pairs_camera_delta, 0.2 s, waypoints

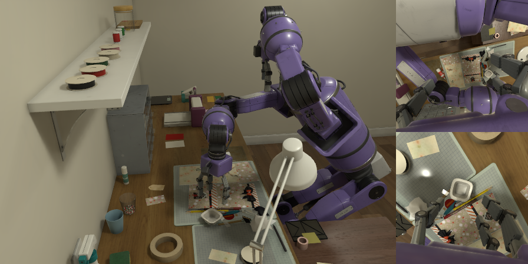R 63 235 1214, -2 91 41, -72 -30 63, 86. L 271 -179 1228, 5 89 45, 8 44 -89, 128. Camera 869, -3 -89 -45

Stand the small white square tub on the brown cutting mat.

R: position x=-6 y=+9 z=-15 rotation rx=-0.9 ry=+2.7 rz=+1.4 | L: position x=+0 y=+0 z=+0 rotation rx=+0.1 ry=+0.0 rz=+0.0
